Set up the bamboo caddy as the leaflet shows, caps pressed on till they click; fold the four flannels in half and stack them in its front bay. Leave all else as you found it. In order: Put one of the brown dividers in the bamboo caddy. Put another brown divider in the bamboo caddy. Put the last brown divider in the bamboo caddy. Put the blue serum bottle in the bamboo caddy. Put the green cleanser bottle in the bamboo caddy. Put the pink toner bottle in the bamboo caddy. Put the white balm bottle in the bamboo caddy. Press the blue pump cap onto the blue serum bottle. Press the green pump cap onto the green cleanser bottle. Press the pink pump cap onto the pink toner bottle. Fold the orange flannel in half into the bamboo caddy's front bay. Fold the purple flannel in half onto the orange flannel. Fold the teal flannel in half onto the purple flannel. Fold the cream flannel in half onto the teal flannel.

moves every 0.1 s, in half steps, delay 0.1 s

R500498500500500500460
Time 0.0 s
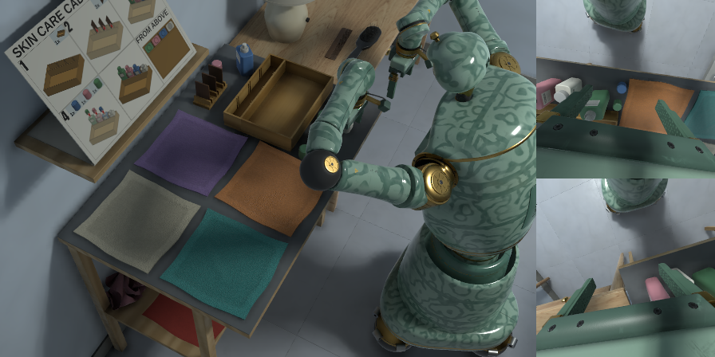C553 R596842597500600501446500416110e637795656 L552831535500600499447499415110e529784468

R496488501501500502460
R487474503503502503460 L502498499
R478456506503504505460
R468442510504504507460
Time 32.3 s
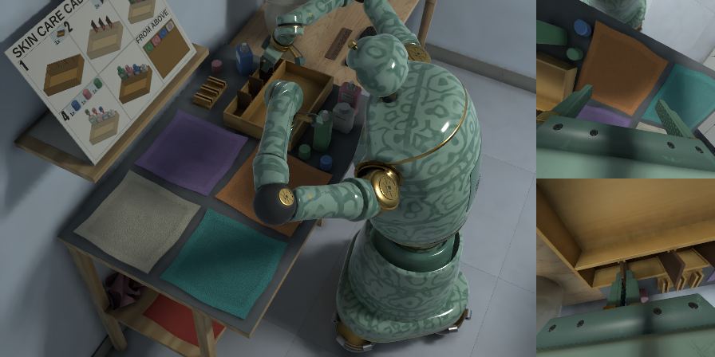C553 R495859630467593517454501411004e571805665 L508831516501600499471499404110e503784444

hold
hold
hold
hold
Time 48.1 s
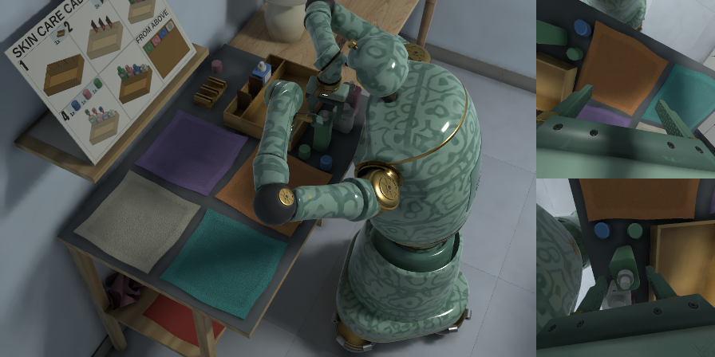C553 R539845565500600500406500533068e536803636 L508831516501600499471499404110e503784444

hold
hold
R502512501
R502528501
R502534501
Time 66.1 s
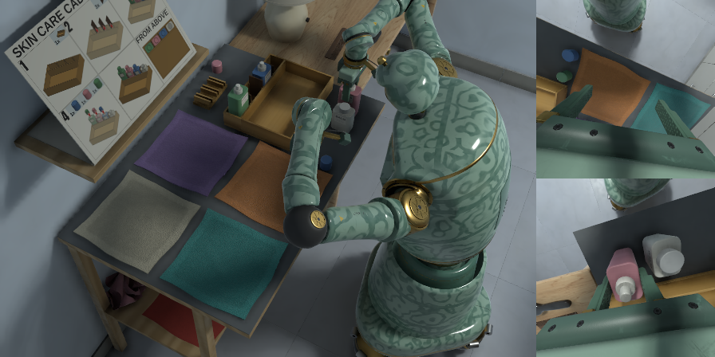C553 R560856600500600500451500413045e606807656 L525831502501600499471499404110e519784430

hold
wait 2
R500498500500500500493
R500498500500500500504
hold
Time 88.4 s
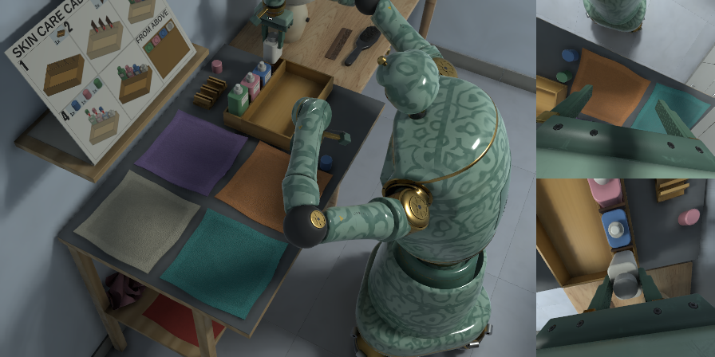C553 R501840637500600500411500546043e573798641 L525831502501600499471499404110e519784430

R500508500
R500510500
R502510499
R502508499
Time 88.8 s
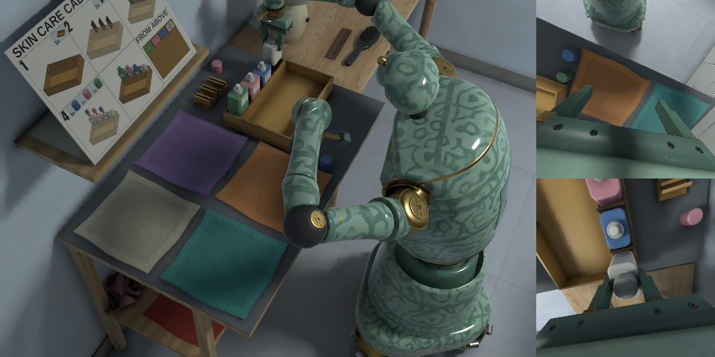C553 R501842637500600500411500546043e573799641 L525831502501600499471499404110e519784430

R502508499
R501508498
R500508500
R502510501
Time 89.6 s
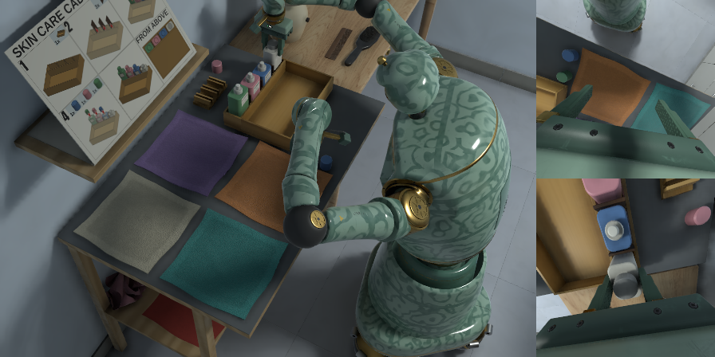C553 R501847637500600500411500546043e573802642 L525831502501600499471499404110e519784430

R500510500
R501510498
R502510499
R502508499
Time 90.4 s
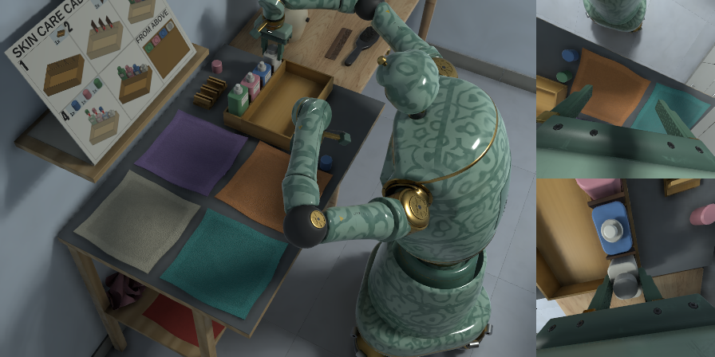C553 R501852637500600500411500546043e573805643 L525831502501600499471499404110e519784430

R502508501
R500508500
R501508498
R502508499
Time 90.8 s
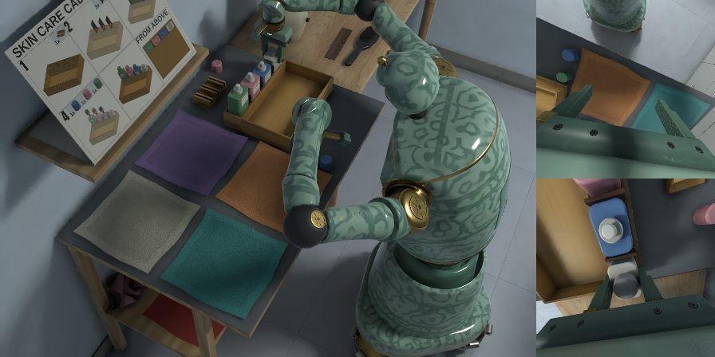C553 R501855637500600500411500546043e573806643 L525831502501600499471499404110e519784430

R502510499
R502510501
R500508500
R500508500
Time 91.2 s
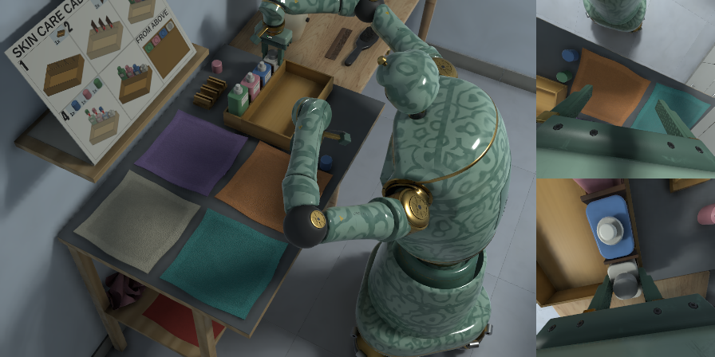C553 R501857637500600500411500546043e573807644 L525831502501600499471499404110e519784430

R502508499
R502508499
R502506499
R502498501
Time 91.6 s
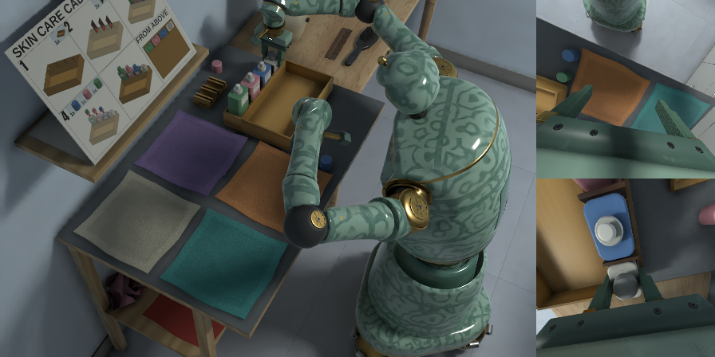C553 R501858637499600500411500546043e574808644 L525831502500600499471499404110e519784430

hold
hold
hold
R501498498
hold
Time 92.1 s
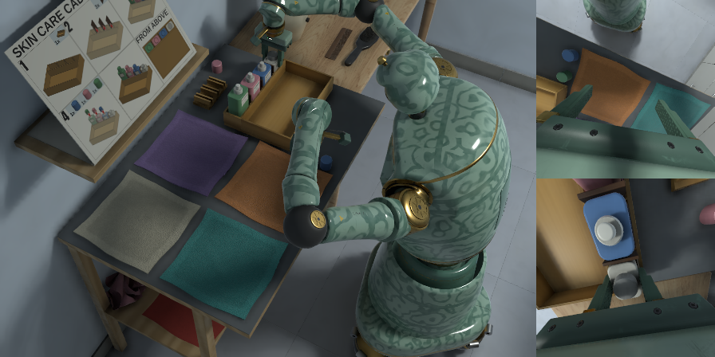C553 R501858637500600500411500546043e573808644 L525831502501600499471499404110e519784430

R501498498500500500513
R502498501
hold
hold
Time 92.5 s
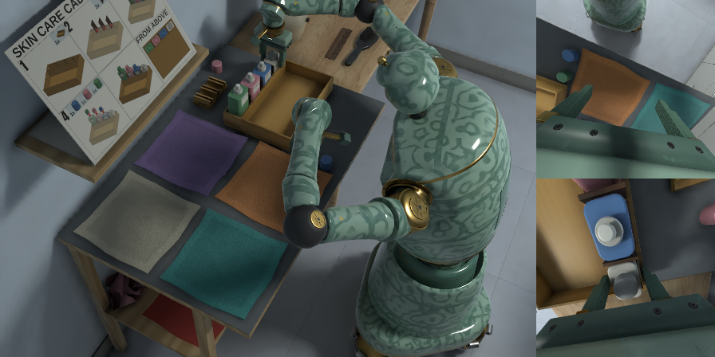C553 R501858637500600500411500546056e573808644 L525831502501600499471499404110e519784430

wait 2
R501480498
R502458499
R502438499
R507434496
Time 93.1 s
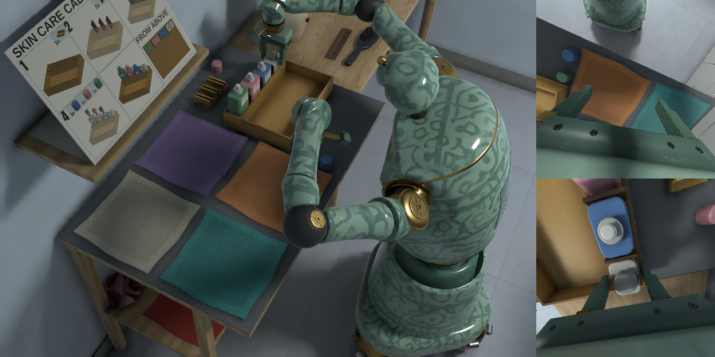C553 R501854637500600500411500546056e573806643 L525831502501600499471499404110e519784430

R527446484500496500500
R551464472500490500500
R568480462500488500500
R571492453499486498500
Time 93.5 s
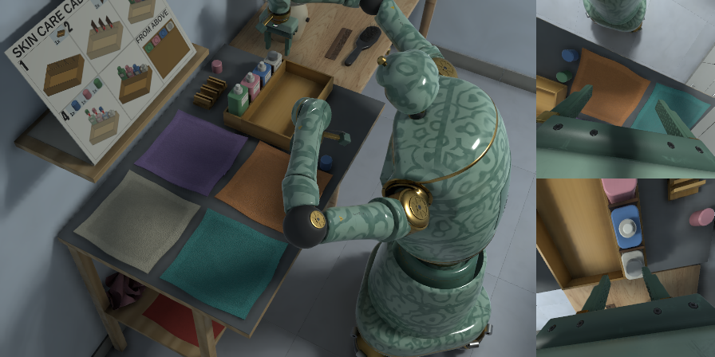C553 R507843634500600500410500543056e578800645 L525831502501600499471499404110e519784430

R556500436499480498500
R540502422500474500500
R530504413500472500500
R526508410499470498500
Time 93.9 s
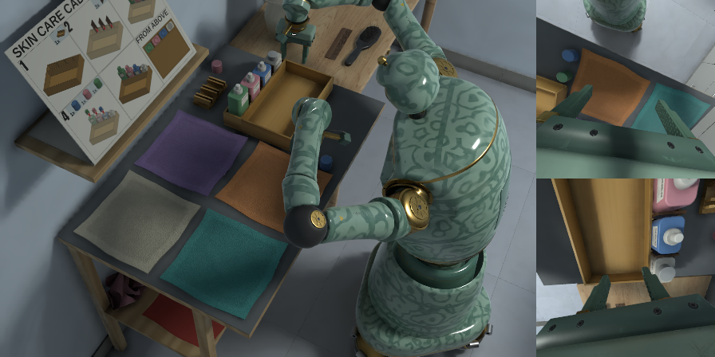C553 R519842619499600501404499527056e584800648 L525831502501600499471499404110e519784430

R524508409499470498500
R524506409498470499500
R524506409498470499500
R524506409498470499500
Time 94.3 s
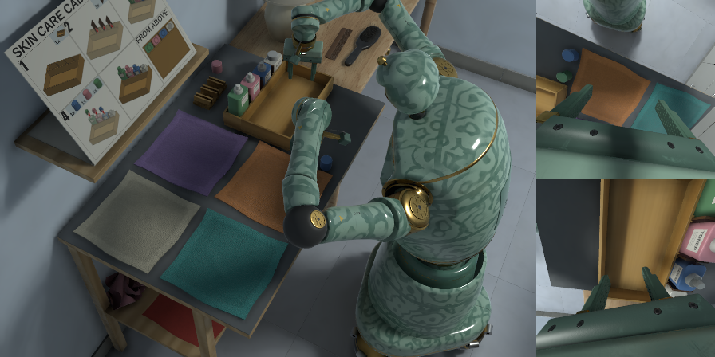C553 R524844602500600500400500508056e580800646 L525831502501600499471499404110e519784430

R524506409498472499500
R524506409498472499500
R524506411500470500500
R524506411500470500500
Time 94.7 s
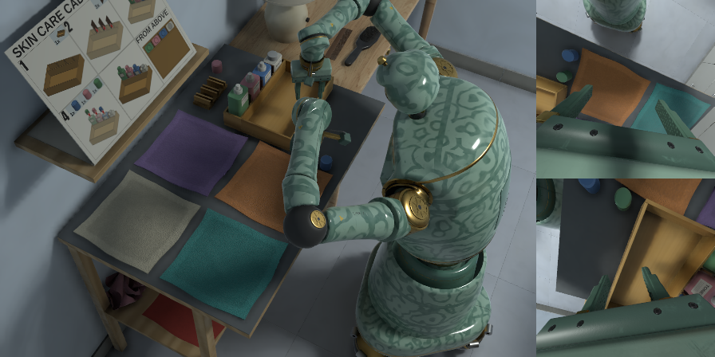C553 R529845583500600500401500486056e572800641 L525831502501600499471499404110e519784430

R524506411498470499500
R524506411498472499500
R523510413498474499500
R525516416498476499500
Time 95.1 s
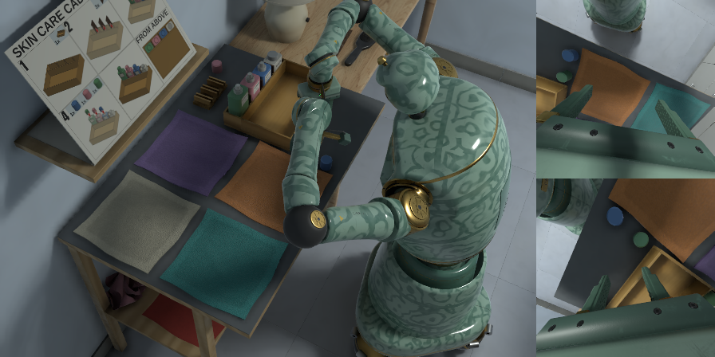C553 R534847564500600500406500465056e561799631 L525831502501600499471499404110e519784430

R527532424498484499500
R528546435
R524552450
R518552465
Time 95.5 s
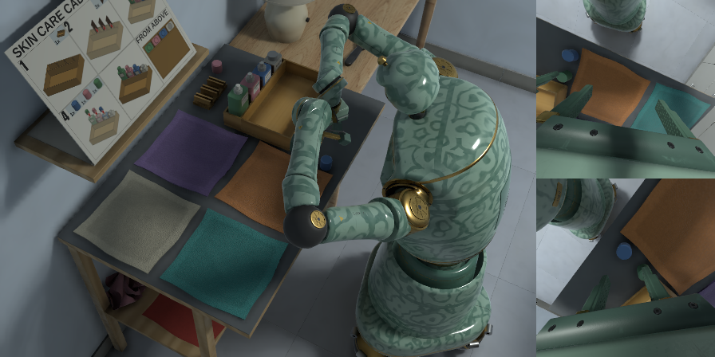C553 R539853548500600500411500454056e551802619 L525831502501600499471499404110e519784430

R511546482e485536486
R503536495e493530496
R500520500e498518499
hold
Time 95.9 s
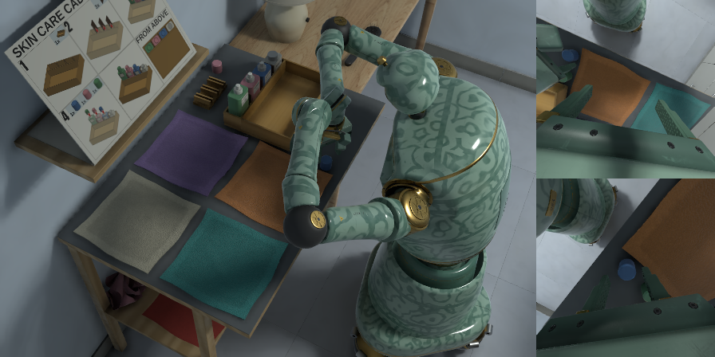C553 R542863543500600500411500454056e547809615 L525831502501600499471499404110e519784430

hold
hold
hold
hold
R502512501
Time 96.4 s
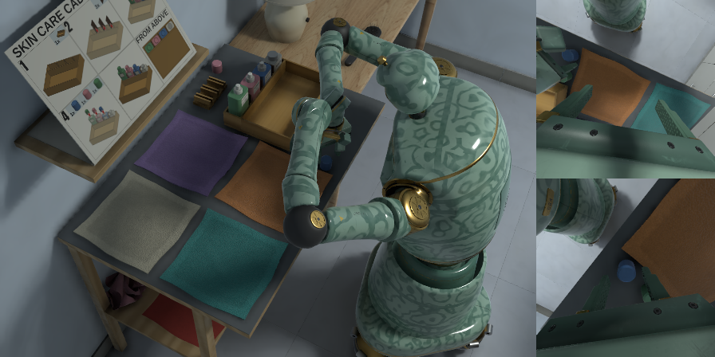C553 R542864543500600500411500454056e547810615 L525831502501600499471499404110e519784430

R500526500
R499532502
R500528500
R502518501
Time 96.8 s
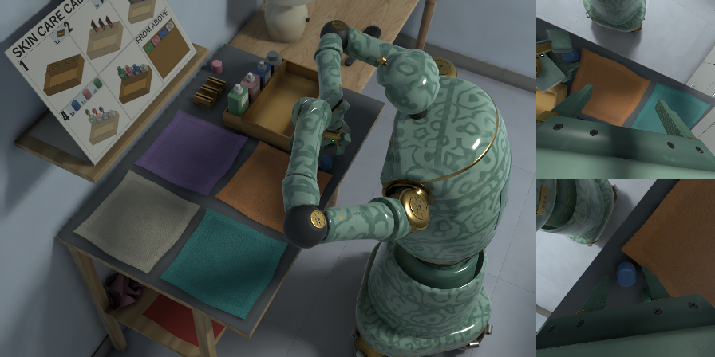C553 R541869543501600500411500454056e547813616 L525831502501600499471499404110e519784430

R502506501
hold
hold
R500498500500500500460
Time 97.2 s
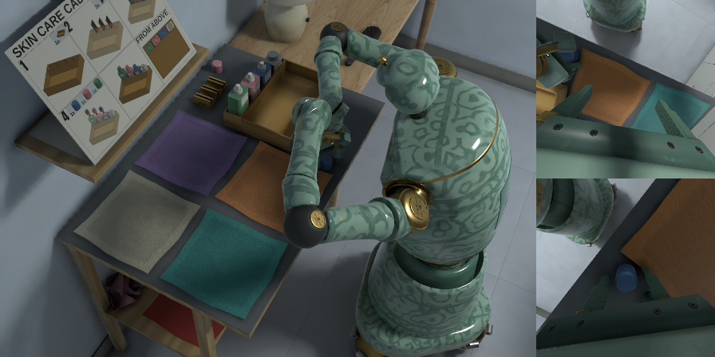C553 R541871543500600500411500454056e547814616 L525831502501600499471499404110e519784430

R500498500500500500460
R502500501500500500460
R502500499500500500490
R502500499500500500490
R502500501500500500490
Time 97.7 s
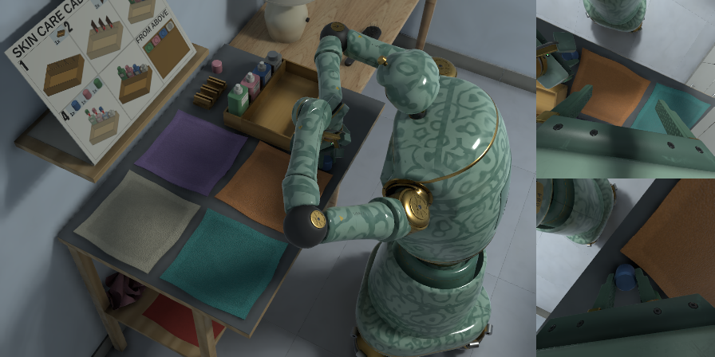C553 R541871543500600500411500454033e547814616 L525831502501600499471499404110e519784430

hold
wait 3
R500482500
R500464500
R501446498
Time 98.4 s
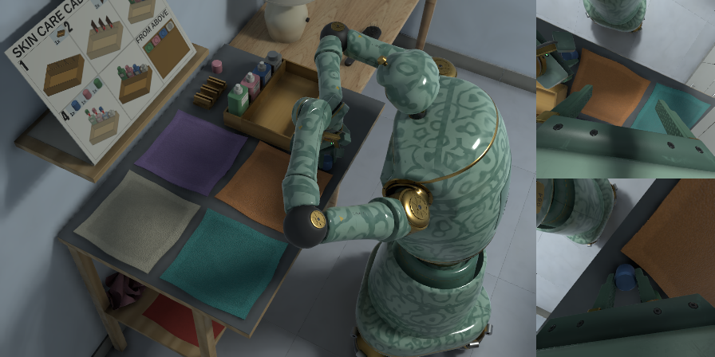C553 R541870543500600499411500454033e547813616 L525831502501600499471499404110e519784430

R501434498
R499426502
R495428509
R486446529
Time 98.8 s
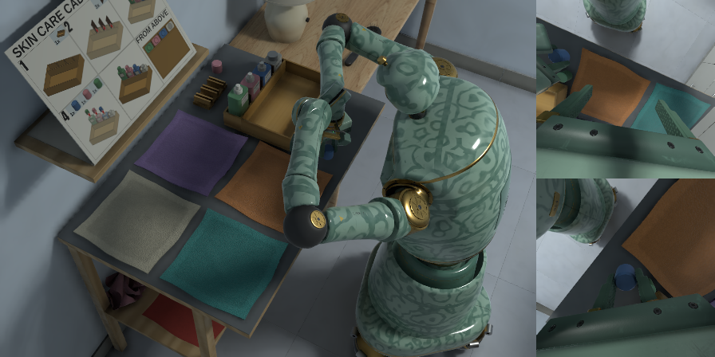C553 R541857543500600499411500454033e548805616 L525831502501600499471499404110e519784430

R474464549
R468478564
R465482569501500502500
R464482571
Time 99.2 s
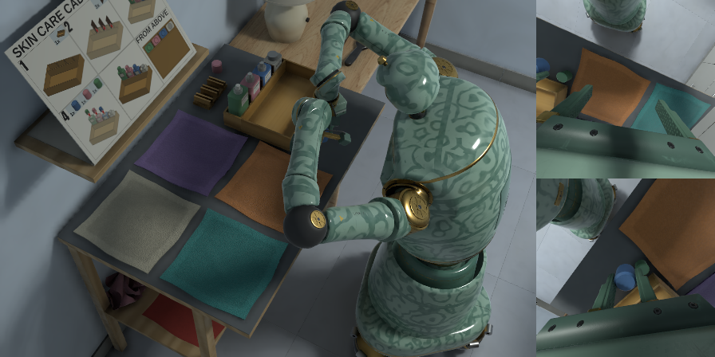C553 R536848553501600499411500454033e554799623 L525831502501600499471499404110e519784430

R464484571
R462484571
R462484571
R465482569
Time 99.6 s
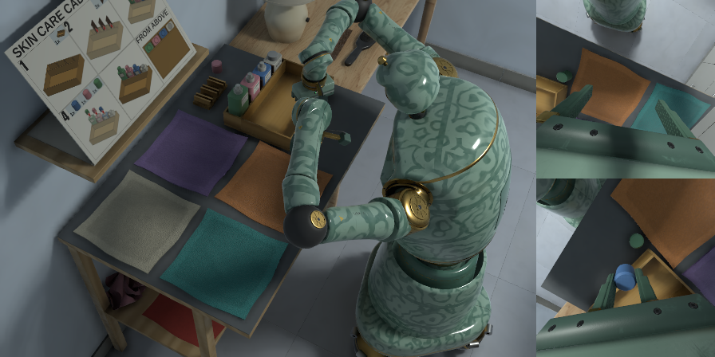C553 R528844568500600499411500454033e563797632 L525831502501600499471499404110e519784430

R465482569
R464482571
R462484571
R462484571
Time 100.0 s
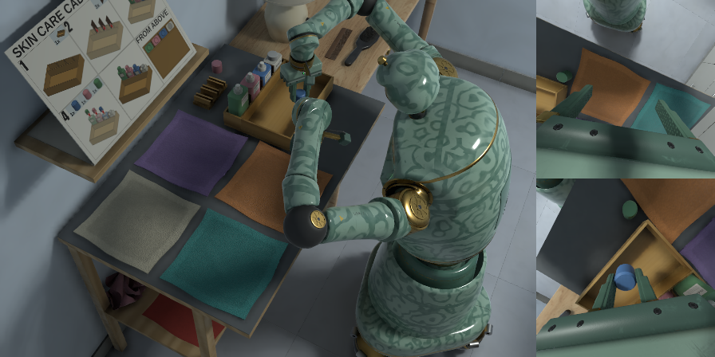C553 R520841583500600499411500454033e569795637 L525831502501600499471499404110e519784430

R464482571
R464482571
R462484571
R460488566
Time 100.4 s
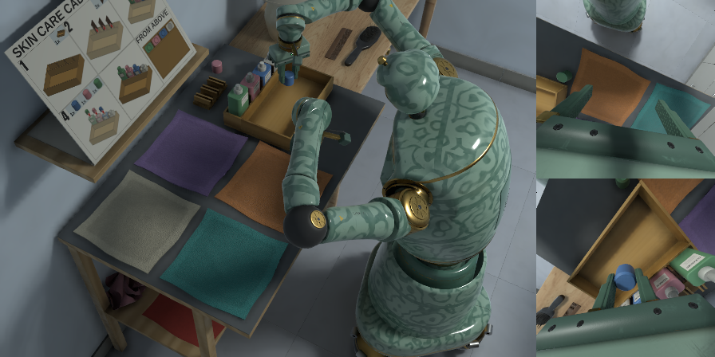C553 R512837599501600499411500454033e572793638 L525831502501600499471499404110e519784430

R454490562501500502500
R447496558
R444502555
R450506547
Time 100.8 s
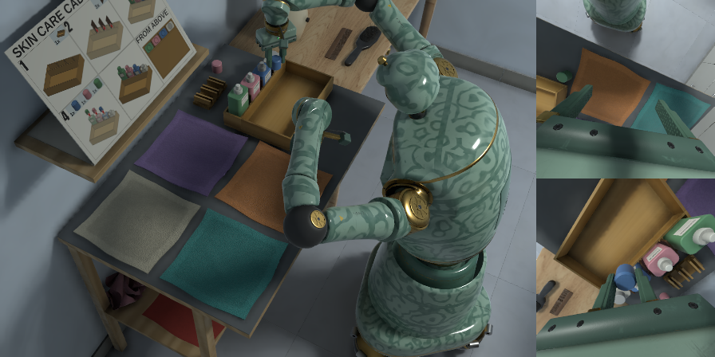C553 R502836612500600499411500454033e570792636 L525831502500600499471499404110e519784430

R462510535
R476518520
R490522508
R498514501
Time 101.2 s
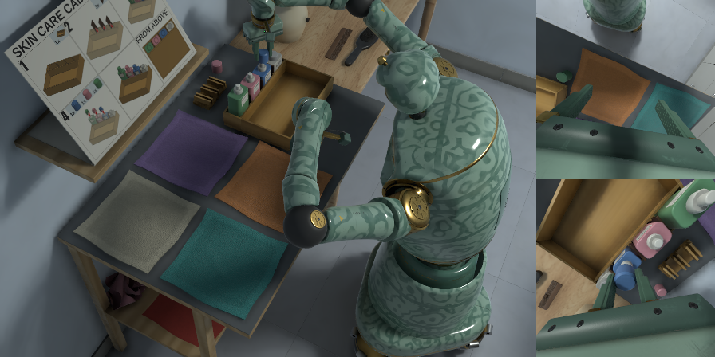C553 R493838620500600499411500454033e564793632 L525831502500600499471499404110e519784430

hold
hold
R501500498
R501504498
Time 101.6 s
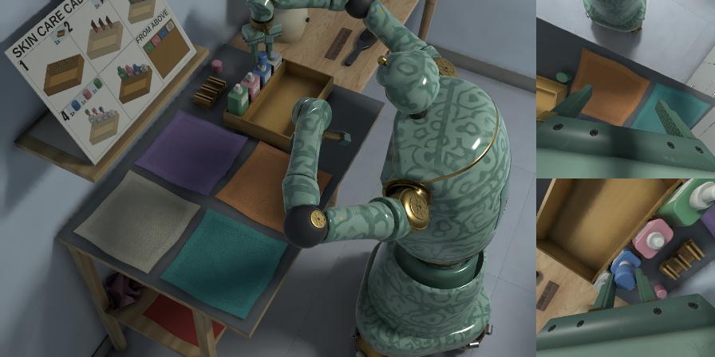C553 R493840621500600500411500454033e564794632 L525831502501600499471499404110e519784430

R501508498
R502510499
R502510501
R502510501
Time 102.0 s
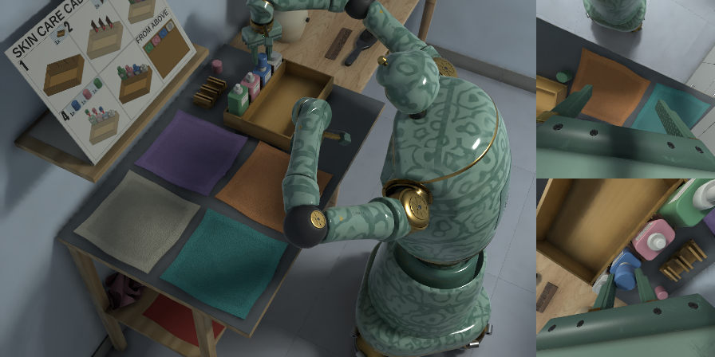C553 R493842620500600500411500454033e564795632 L525831502501600499471499404110e519784430

R500510500
R501510498
R502510499
R502510501
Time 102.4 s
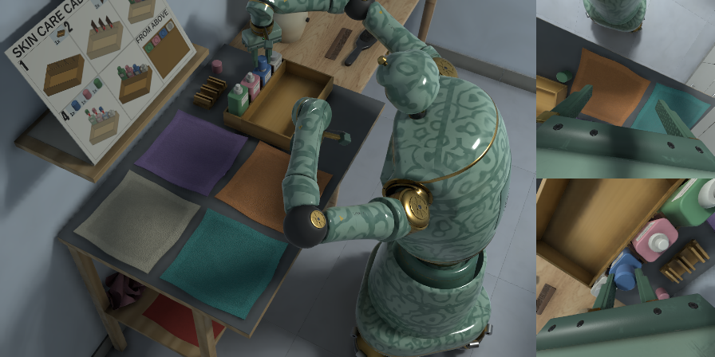C553 R493845620500600500411500454033e564797633 L525831502501600499471499404110e519784430

R500508500
R500508500
R502508499
R502508499
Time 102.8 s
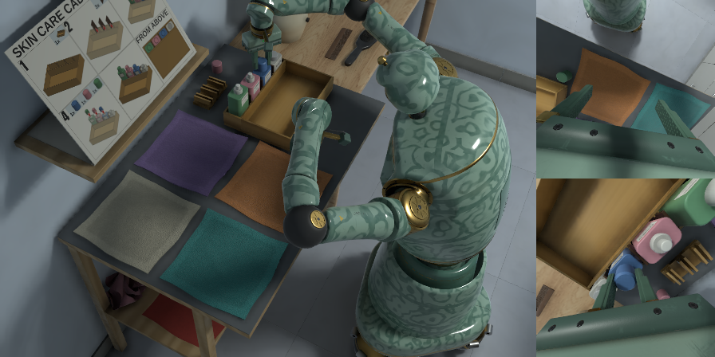C553 R493847620500600500411500454033e564798634 L525831502501600499471499404110e519784430

R502508501
R500498500
hold
hold
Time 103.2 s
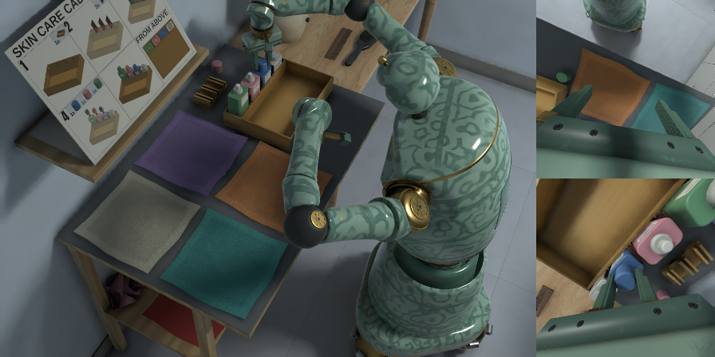C553 R492847620500600500411500454033e564798634 L525831502501600499471499404110e519784430

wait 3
R502500501
R502502501
R502504501
R502506501
R502510501
hold
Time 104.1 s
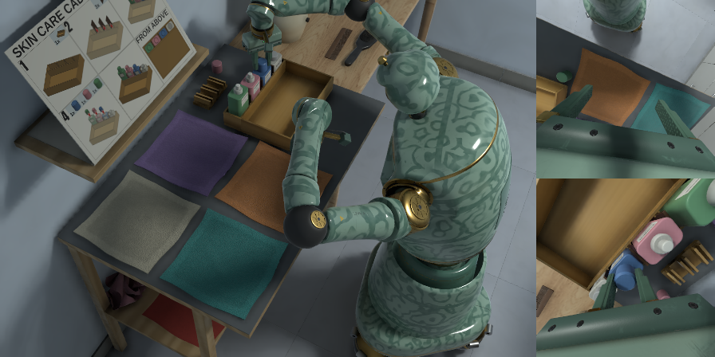C553 R493847620500600500411499454033e564798634 L525831502500600499471499404110e519784430

R502512501
R500514500
R500516500
R502518501
hold
R502520501
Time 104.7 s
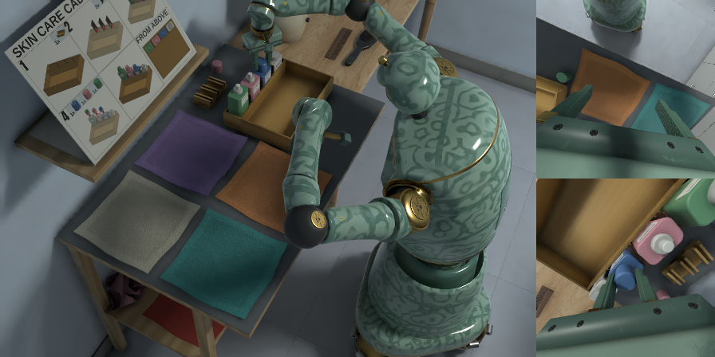C553 R493848620499600500411499454033e564798634 L525831502500600499471499404110e519784430

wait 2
R500514500
R502508501
R502502501
R502498501
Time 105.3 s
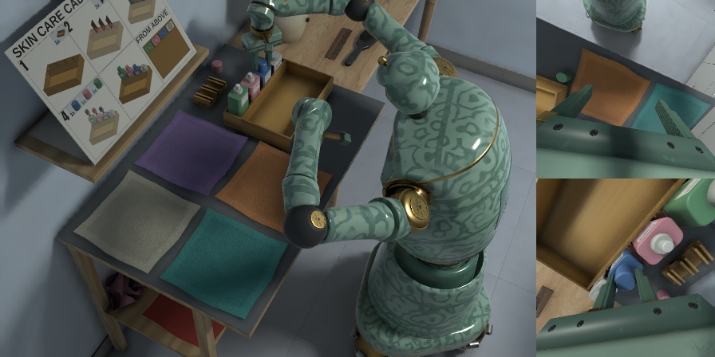C553 R493848620500600500411500454033e564798634 L525831502501600499471499404110e519784430

R500496500
R500492500
hold
R502496499
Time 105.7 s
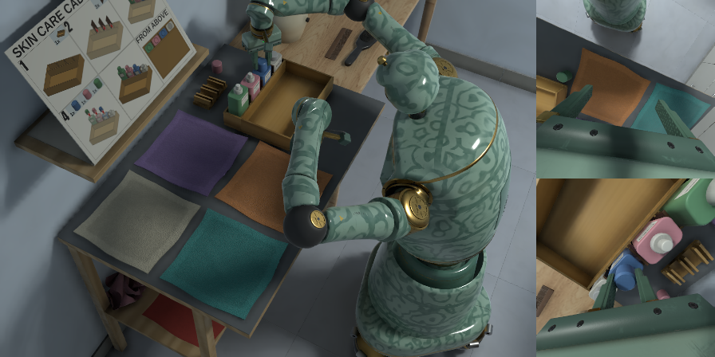C553 R492847621500600500411500454033e564798633 L525831502501600499471499404110e519784430

hold
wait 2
R502500501
R502504501
hold
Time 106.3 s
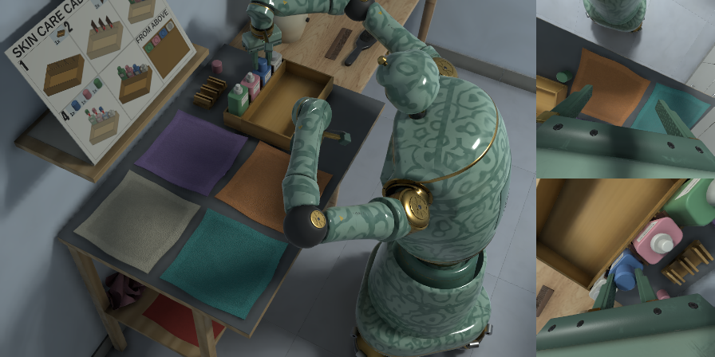C553 R493847621500600500411500454033e564798634 L525831502501600499471499404110e519784430

R501500498
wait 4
R500502500
hold
hold
